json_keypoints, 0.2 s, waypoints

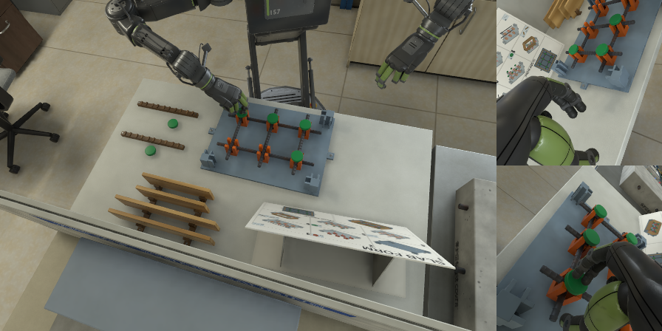R 356 -219 83, 2 4 -100, 36 93 5, 46, tips 15 15 125, 24 76 124, 6 76 124, -10 40 66, -21 39 59. L 402 256 193, 1 0 -100, -49 87 0, 49, tips 15 -15 124, 24 -79 125, 6 -78 125, -10 -40 66, -22 -40 60. Base. Camera 995 -144 916, -45 -5 -89, 8 99 -9
{"right": {"points": [353.0, -224.1, 202.6, 343.8, -249.6, 81.2, 367.5, -188.5, 84.3], "thumb": [14.8, 15.4, 124.6], "index": [23.7, 76.3, 124.2], "middle": [6.0, 75.6, 123.9], "ring": [-9.8, 40.1, 66.0], "little": [-21.5, 39.4, 59.2]}, "left": {"points": [400.3, 255.6, 312.6, 384.8, 286.0, 192.6, 418.2, 225.9, 192.7], "thumb": [14.7, -14.8, 124.3], "index": [23.6, -78.6, 125.0], "middle": [6.5, -78.5, 125.4], "ring": [-9.7, -40.4, 66.1], "little": [-21.5, -39.5, 59.6]}, "base": [0.0, 0.0, 0.000]}

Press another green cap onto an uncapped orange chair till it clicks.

{"right": {"points": [353.6, -222.1, 188.3, 340.4, -254.9, 68.3, 365.8, -189.1, 68.2], "thumb": [14.8, 15.5, 124.6], "index": [23.7, 79.7, 126.0], "middle": [6.0, 81.6, 126.8], "ring": [-9.8, 40.2, 65.7], "little": [-21.4, 39.4, 58.8]}, "left": {"points": [401.6, 255.4, 312.6, 385.8, 286.0, 192.6, 419.4, 225.5, 192.7], "thumb": [14.8, -14.3, 124.3], "middle": [6.4, -78.9, 125.2], "ring": [-9.7, -40.6, 66.0], "little": [-21.6, -39.6, 59.4]}, "base": [0.1, 0.0, 0.000]}
